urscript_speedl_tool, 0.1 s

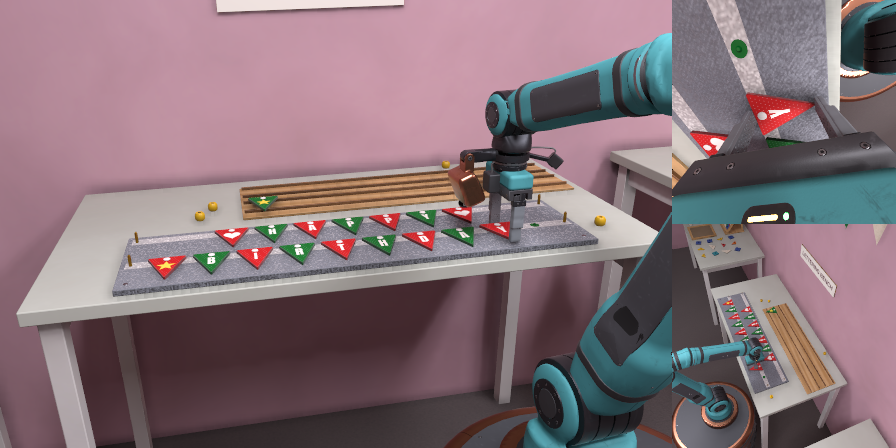R 317 469 1116, 0 100 0, 18 0 -98, 82. Camera 499, -1 38 93, 100 3 0

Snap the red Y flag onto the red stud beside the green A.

speedl(in_tool([0.001, 0.005, 0.030, -0.04, 0.01, 0.01]), a=5)
rq_move(88)
